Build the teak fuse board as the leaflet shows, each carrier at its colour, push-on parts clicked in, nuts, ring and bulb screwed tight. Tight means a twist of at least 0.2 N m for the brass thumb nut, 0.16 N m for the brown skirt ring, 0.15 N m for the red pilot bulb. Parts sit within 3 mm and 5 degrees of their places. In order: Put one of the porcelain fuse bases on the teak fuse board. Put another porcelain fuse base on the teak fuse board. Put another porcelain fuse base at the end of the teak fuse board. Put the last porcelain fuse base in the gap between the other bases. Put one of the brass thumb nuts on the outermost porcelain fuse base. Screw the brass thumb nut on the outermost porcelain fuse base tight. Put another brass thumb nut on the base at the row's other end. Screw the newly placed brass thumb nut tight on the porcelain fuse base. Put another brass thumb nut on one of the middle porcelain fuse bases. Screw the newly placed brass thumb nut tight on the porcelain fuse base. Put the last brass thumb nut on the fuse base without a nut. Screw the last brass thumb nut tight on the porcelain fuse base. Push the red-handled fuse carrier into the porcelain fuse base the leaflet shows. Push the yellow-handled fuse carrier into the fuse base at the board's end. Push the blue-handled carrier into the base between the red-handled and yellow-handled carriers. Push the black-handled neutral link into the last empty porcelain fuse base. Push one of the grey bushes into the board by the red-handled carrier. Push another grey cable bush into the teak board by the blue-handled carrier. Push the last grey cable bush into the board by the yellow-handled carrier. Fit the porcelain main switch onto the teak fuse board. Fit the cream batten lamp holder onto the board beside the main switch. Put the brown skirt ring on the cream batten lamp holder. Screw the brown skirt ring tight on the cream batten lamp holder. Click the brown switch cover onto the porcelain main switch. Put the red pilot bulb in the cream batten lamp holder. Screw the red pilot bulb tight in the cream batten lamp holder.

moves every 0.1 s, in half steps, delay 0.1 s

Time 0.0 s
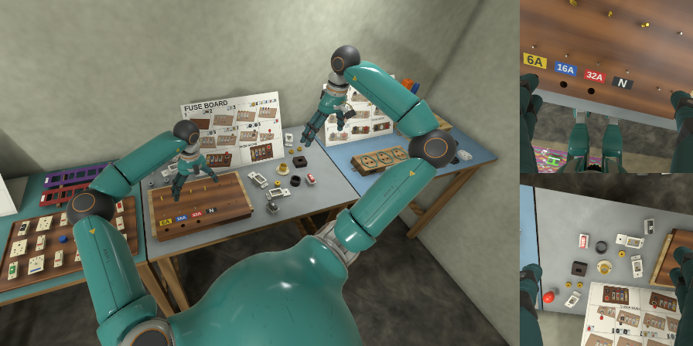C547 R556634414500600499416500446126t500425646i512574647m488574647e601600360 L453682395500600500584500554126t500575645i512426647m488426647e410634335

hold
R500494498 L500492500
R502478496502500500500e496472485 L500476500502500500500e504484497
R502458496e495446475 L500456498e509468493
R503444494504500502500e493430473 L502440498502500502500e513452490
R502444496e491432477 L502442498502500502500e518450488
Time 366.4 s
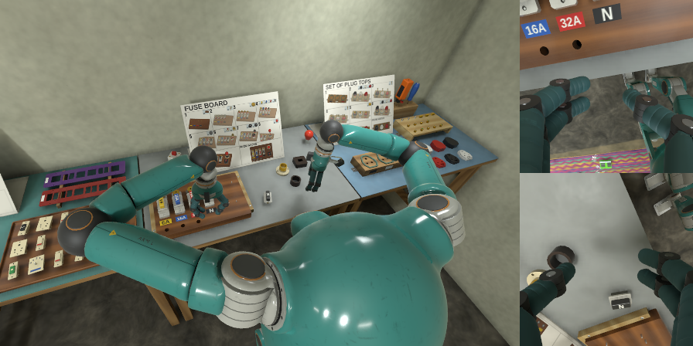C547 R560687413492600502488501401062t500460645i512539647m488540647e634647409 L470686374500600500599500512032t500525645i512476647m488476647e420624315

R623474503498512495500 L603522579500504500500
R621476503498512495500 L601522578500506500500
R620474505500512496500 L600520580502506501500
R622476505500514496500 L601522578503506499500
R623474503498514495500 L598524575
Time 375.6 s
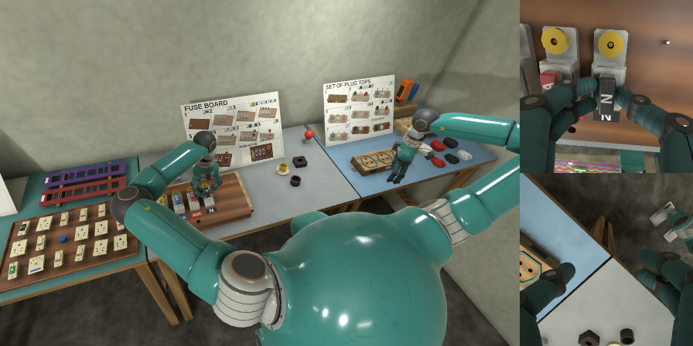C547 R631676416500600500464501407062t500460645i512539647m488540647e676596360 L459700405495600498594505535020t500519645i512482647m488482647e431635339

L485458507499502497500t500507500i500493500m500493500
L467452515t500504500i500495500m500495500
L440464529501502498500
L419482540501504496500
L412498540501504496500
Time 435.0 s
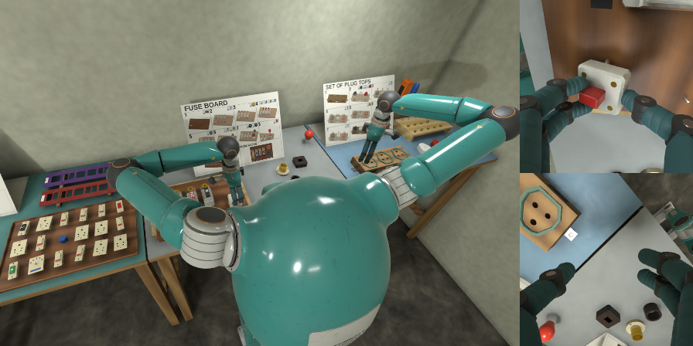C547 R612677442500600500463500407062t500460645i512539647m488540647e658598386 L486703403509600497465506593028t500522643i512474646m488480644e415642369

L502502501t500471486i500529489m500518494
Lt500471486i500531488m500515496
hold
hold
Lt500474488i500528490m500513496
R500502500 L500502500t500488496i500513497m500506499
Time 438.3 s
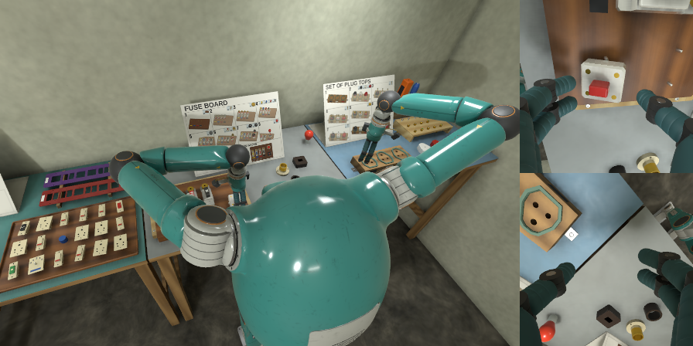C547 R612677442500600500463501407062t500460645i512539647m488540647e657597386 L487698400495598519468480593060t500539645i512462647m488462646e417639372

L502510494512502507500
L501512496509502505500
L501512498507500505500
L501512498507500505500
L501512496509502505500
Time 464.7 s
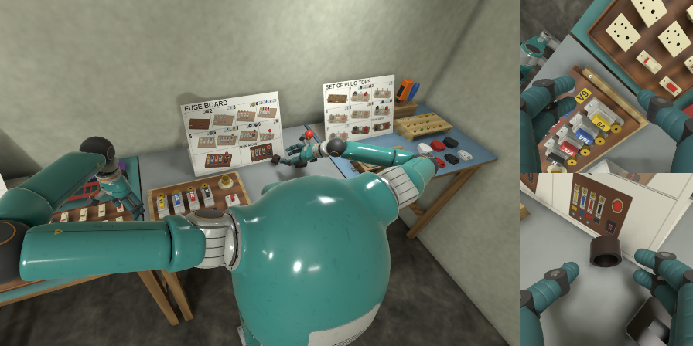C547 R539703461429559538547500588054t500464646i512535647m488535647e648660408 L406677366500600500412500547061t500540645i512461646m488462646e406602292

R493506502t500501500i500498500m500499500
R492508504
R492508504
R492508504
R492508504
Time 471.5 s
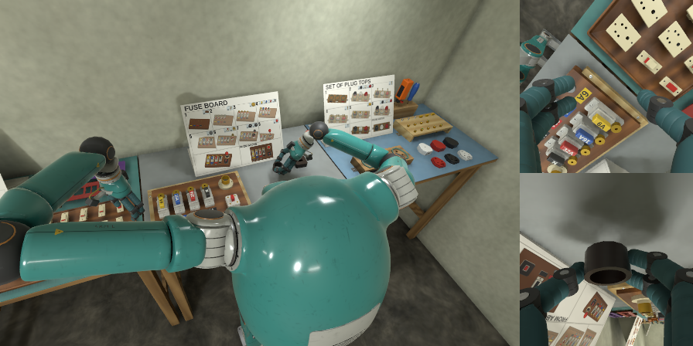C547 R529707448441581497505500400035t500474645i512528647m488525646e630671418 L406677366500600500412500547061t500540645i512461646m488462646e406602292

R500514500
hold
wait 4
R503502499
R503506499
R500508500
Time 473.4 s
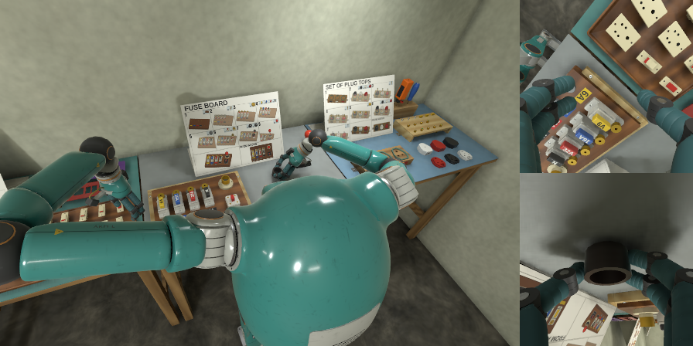C547 R529713448441581497505500400035t500474645i512527646m488525646e630673416 L406677366500600500412499547061t500540645i512461646m488462646e406602292

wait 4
Rt500514496i500488497m500489497
R500498500t500503499i500497499m500497499
Rt500499500i500501500m500501500
Rt500498500i500502500m500502500
Rt500497500i500503500m500503500
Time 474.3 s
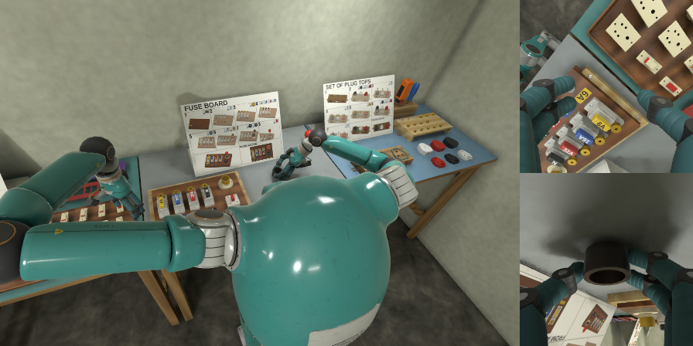C547 R529713448441581497505500400039t500471646i512529646m488526646e630673417 L406677366500600500412500547061t500540645i512461646m488462646e406602292

Rt500495500i500505500m500506500
Rt500492500i500508500m500508500
Rt500494500i500505500m500507500
hold
hold
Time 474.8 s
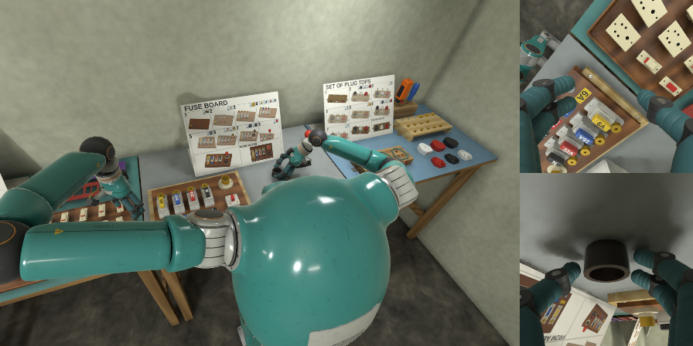C547 R529713448441581497505500400054t500464645i512536646m488535646e630673417 L406677366500600500412500547061t500540645i512461646m488462646e406602292

hold
R500482500
R500464500500496500500
R499460502500478494500
R499470504500454487500
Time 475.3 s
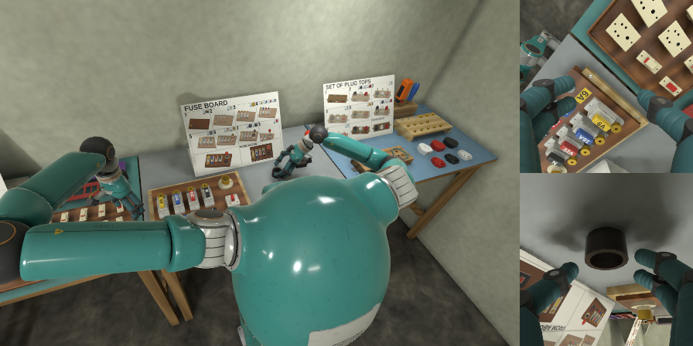C547 R529708447442581496508500400055t500463645i512536646m488536646e630671418 L406677366500600500412500547061t500540645i512461646m488462646e406602292

R496482505504428482500
R494490504508412479500
R495492502512406479500
R496492500515406482500
R496494500518406485500
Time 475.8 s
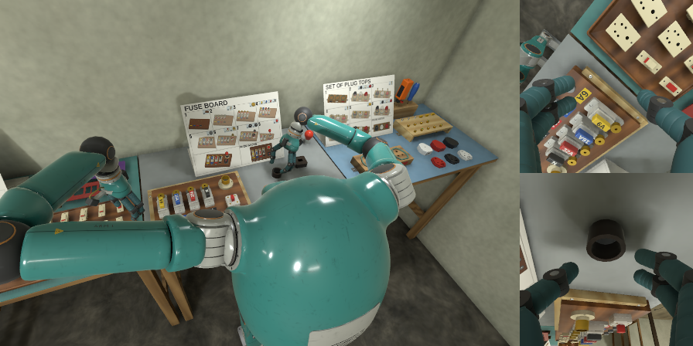C547 R529704448470590469572500431055t500463645i512536646m488536646e614662431 L406677366500600500412500547061t500540645i512461646m488462646e406602292

R496494499521406489500
R496494499524404492500
R496494499525404496500e466458517
R496494499523406502500
R499494497523406506500
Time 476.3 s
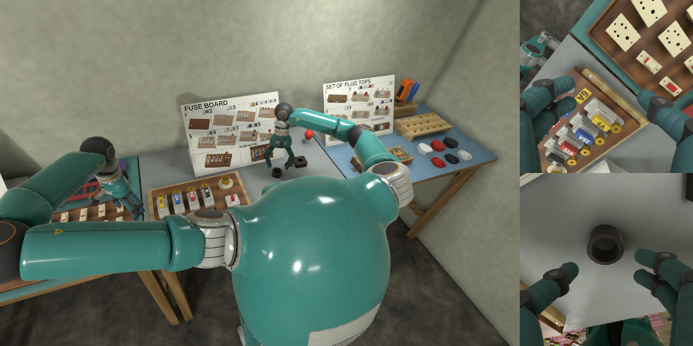C547 R529703448502598479599500511055t500463645i512536646m488536646e599653437 L406677366500600500412500547061t500540645i512461646m488462646e406602292

R500498496521410508500
R499496497517416511500
R499496497513430511500
R501498498509446510500t500498500i500502500m500502500
R501500496506466507500
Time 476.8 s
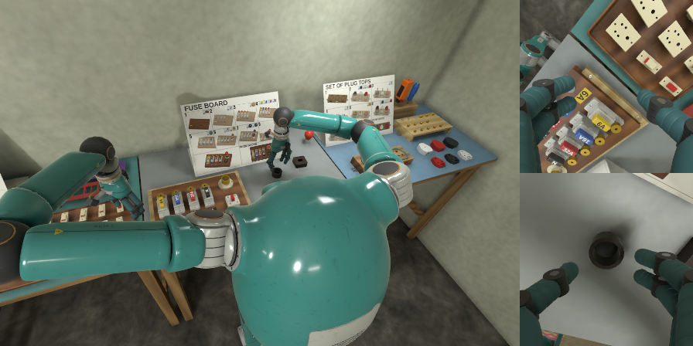C547 R528702447502600498565500576055t500463645i512536646m488536646e601648438 L406677366500600500412500547061t500540645i512461646m488462646e406602292

R498498495503484503500t500498500i500502500
R499498497502494501500
R500500500500498500500
hold
R500500500
hold
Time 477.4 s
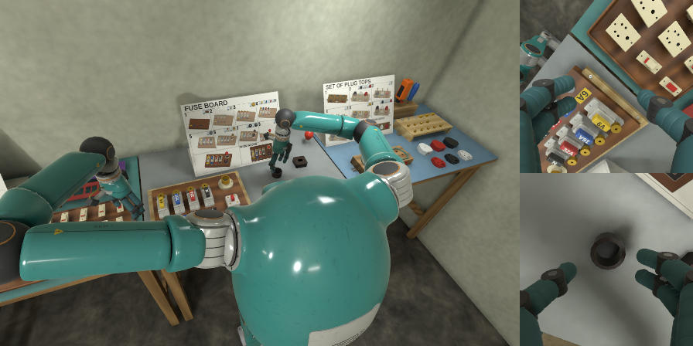C547 R528702447500600500555500583059t500461645i512538646m488537646e603648438 L406677366500600500412500547061t500540645i512461646m488462646e406602292

R499508502
R501518503
R502532501
R500540500
R500538500
R500532500
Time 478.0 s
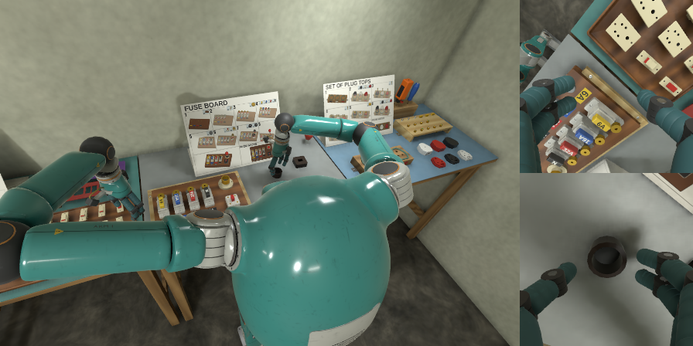C547 R528708447500600500556500583059t500461645i512538646m488537646e603651437 L406677366500600500412500547061t500540645i512461646m488462646e406602292

R500522500
R500514500
hold
hold
hold
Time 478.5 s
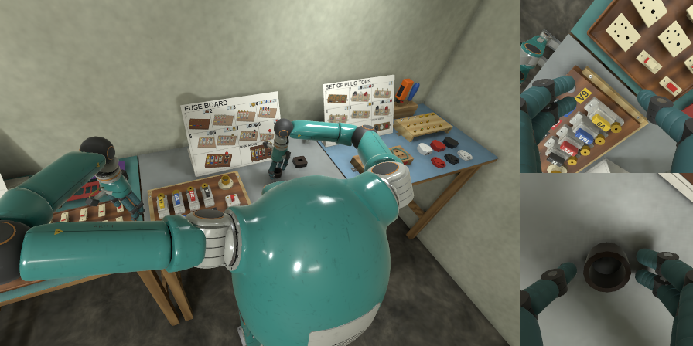C547 R528713447500600500556500583059t500461645i512538646m488537646e603653437 L406677366500600500412500547061t500540645i512461646m488462646e406602292

R500502500t500505500i500495500m500495500
hold
Rt500505500i500495500
Rt500505500i500495500m500495500
R500500500t500505500i500495500m500495500
Rt500505500i500495500m500495500
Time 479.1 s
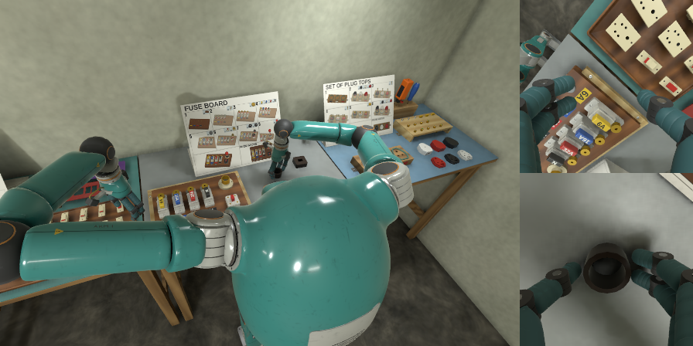C547 R528713447500600500556500583047t500467646i512532647m488532646e603653437 L406677366500600500412500547061t500540645i512461646m488462646e406602292

Rt500505500i500495500m500495500
Rt500505500i500495500m500495500
Rt500501500i500499500m500495500
Rt500506498i500496499m500496499
R500498500t500512496i500491498m500492498
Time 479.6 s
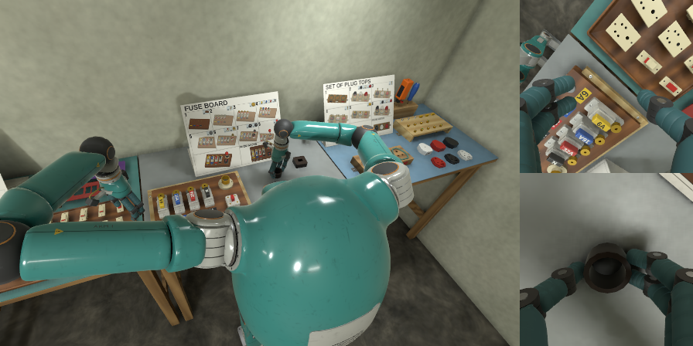C547 R528713447500600500556500583039t500471646i512528647m488527647e603653437 L406677366500600500412500547061t500540645i512461646m488462646e406602292

R500484500t500518494i500487496m500489496
R494466498500494500500m500488497
R473454488500468500500i500487496
R449452477498440499500i500487497m500488497
R426454468498418499500
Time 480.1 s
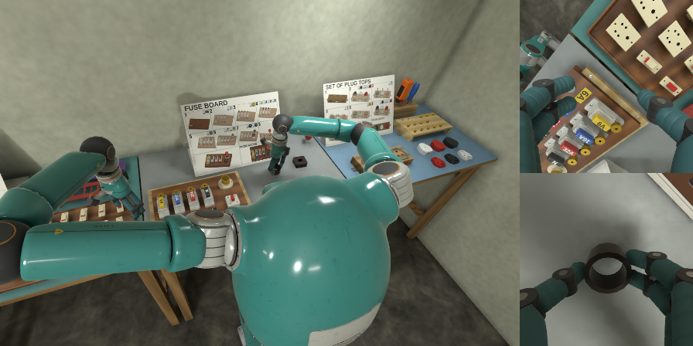C547 R525706445500600500542500591036t500473645i512527646m488526646e601650438 L406677366500600500412499547061t500540645i512461646m488462646e406602292

R413460463498404499500
R404466460500398500500
R405472458500398500500
R403472457500396500500
R405474458500398500500
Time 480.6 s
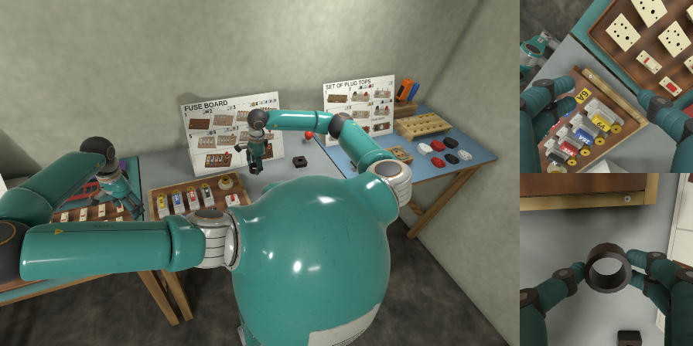C547 R498696434501600500446501584036t500473645i512527646m488526646e573642439 L406677366500600500412500547061t500540645i512461646m488462646e406602292

R408478460499404502500
R415484464499410502500
R430490470500426500500
R445494475500442500500
R463502484500464500500
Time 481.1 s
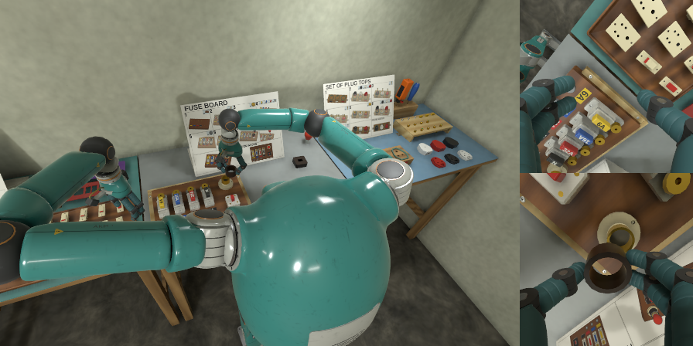C547 R479692425501600500405501530036t500473645i512527646m488526646e555637433 L406677366500600500412500547061t500540645i512461646m488462646e406602292

R479506492502482501500
R493506497501492503500
R496502499
hold
hold
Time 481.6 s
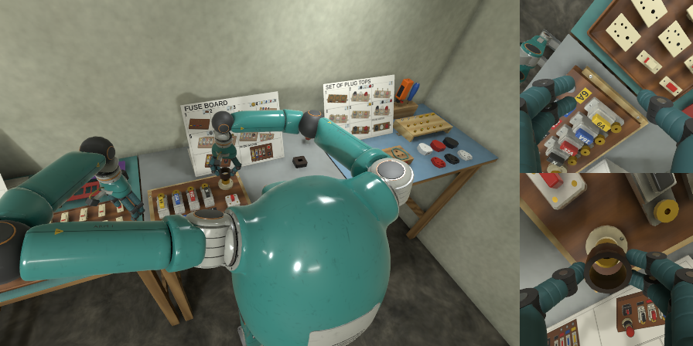C547 R475693423500600500401500517036t500473645i512527646m488526646e550637431 L406677366500600500412500547061t500540645i512461646m488462646e406602292

hold
R500502500
R501506498
R501510498
R501512498
R500510500
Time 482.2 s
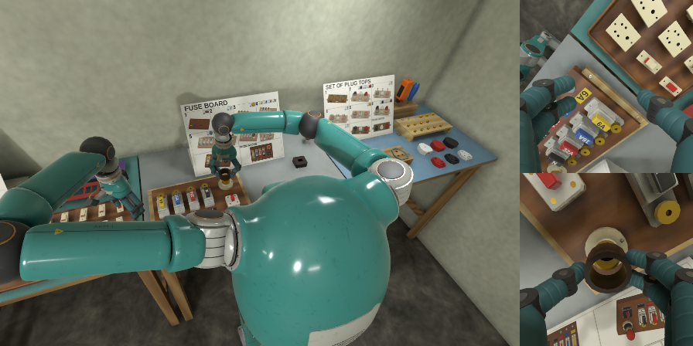C547 R475695423500600500401500517036t500473645i512527646m488526646e550638431 L406677366500600500412500547061t500540645i512461646m488462646e406602292

R500510500
R500510500
R502510501
R502510501
R500512500
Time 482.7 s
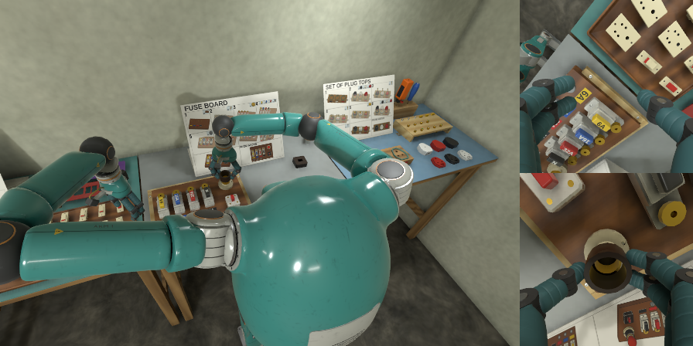C547 R475697423500600500401500517036t500473645i512527646m488526646e550639431 L406677366500600500412500547061t500540645i512461646m488462646e406602292

R500512500
R500510500
R500510500
R500510500
R500510500e497512497
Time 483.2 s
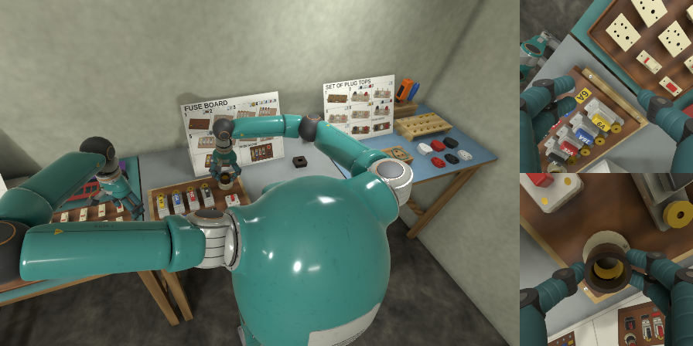C547 R475700423500600500401500517036t500473645i512527646m488526646e550641430 L406677366500600500412500547061t500540645i512461646m488462646e406602292

R500510500e497512497
R500510500e496508499
R500512500
R500508500
hold
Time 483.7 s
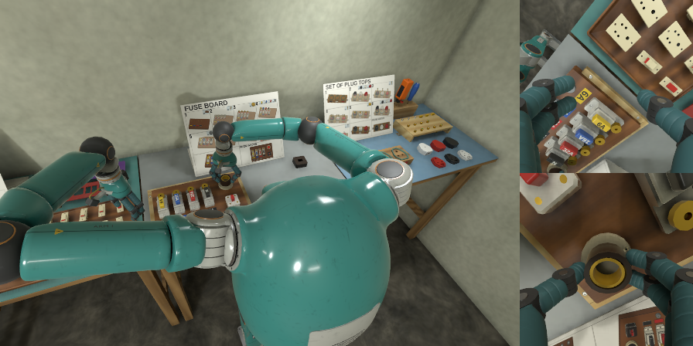C547 R475703423500600500401500517036t500473645i512527646m488526646e550643430 L406677366500600500412500547061t500540645i512461646m488462646e406602293

R500500500
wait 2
R500498500
R500494500
R500490500
R500488500
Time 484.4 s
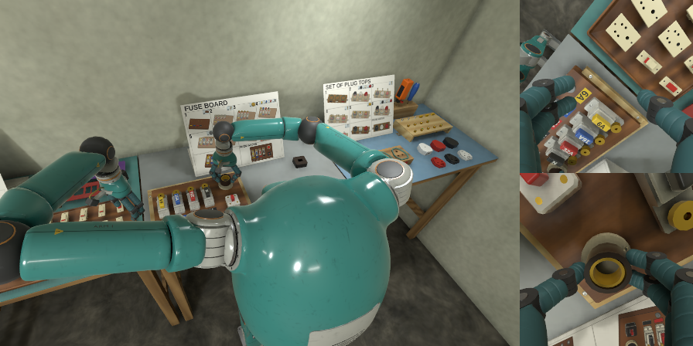C547 R475702423500600500401500517036t500473645i512527646m488526646e550643430 L406677366500600500412500547061t500540645i512461646m488462646e406602292

R500492500
hold
hold
R500480500
R502462501498502499500
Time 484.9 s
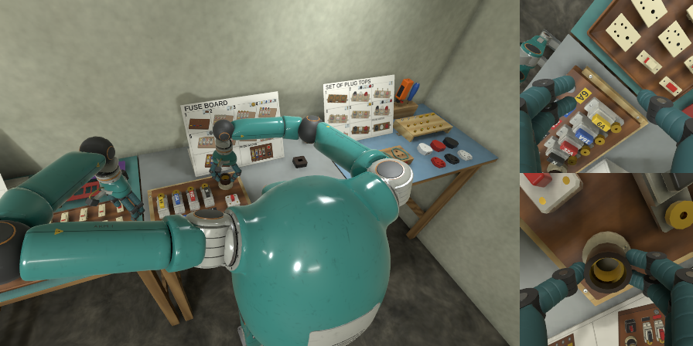C547 R475700423500600500401500517036t500473645i512527646m488526646e550641430 L406677366500600500412500547061t500540645i512461646m488462646e406602292

R514454503491510501500
R530458507482522504500
R546474513471536509500
R562492517463548514500
R570506518459554519500
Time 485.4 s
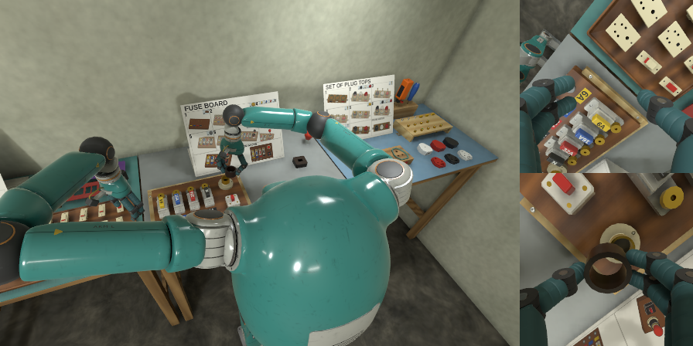C547 R484691425491598481409500541036t500473645i512527646m488526646e564642436 L406677366500600500412500547061t500540645i512461646m488462646e406602292

R570510518461556524500
R569514515464554527500
R569516515467554531500
R572520514470554534500e650572464
R572520514473554537500e651570445
